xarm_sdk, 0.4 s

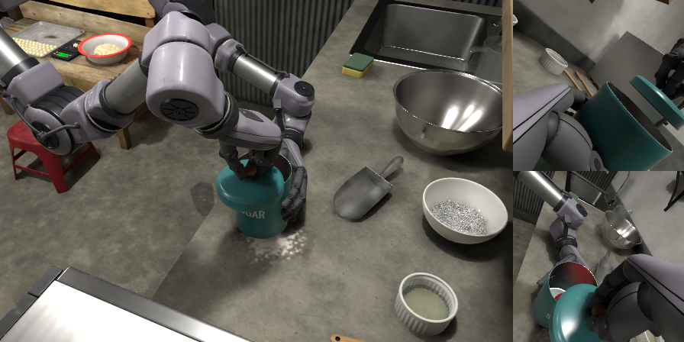R 587 -192 194, 0 -1 -100, 49 87 -1, 9, tips 14 36 124, 22 59 125, 5 63 125, -12 43 56, -28 40 51. L 585 -112 72, -38 -91 -16, -92 39 -1, 96, tips 16 9 124, 26 -107 122, 5 -106 125, -16 -105 122, -40 -102 103. Base. Camera 801 -659 650, -29 69 -67, 92 39 0
right.set_servo_cartesian([587.5, -192.0, 193.9, -179.6, -0.1, 150.6])
right.set_gripper_position(83)
right.move_thumb(13.9, 36.5, 123.5)
right.move_index(21.5, 59.1, 124.8)
right.move_middle(5.0, 62.6, 124.5)
right.move_ring(-11.7, 42.5, 55.7)
right.move_little(-27.8, 40.2, 50.6)
left.set_servo_cartesian([585.3, -111.8, 72.5, -174.7, -80.7, -118.1])
left.set_gripper_position(850)
left.move_thumb(15.6, 8.5, 124.0)
left.move_index(26.2, -107.3, 122.2)
left.move_middle(5.0, -106.0, 125.5)
left.move_ring(-16.0, -105.3, 122.2)
left.move_little(-39.8, -102.4, 102.8)
base.move(0.0, 0.0, 0.0)

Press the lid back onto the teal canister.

right.set_servo_cartesian([584.6, -120.5, 189.0, -179.7, -0.1, 154.9])
right.set_gripper_position(0)
right.move_thumb(21.7, 76.5, 100.5)
right.move_index(19.6, 37.6, 114.8)
right.move_middle(5.0, 43.2, 114.9)
right.move_ring(-11.6, 42.2, 56.0)
right.move_little(-27.5, 39.9, 50.8)
left.set_servo_cartesian([584.5, -111.4, 70.6, -174.6, -80.7, -118.1])
left.set_gripper_position(759)
left.move_thumb(13.7, -39.5, 124.0)
left.move_index(30.2, -90.5, 126.2)
left.move_middle(4.0, -80.8, 126.2)
left.move_ring(-19.0, -93.2, 124.6)
left.move_little(-40.4, -102.0, 102.8)
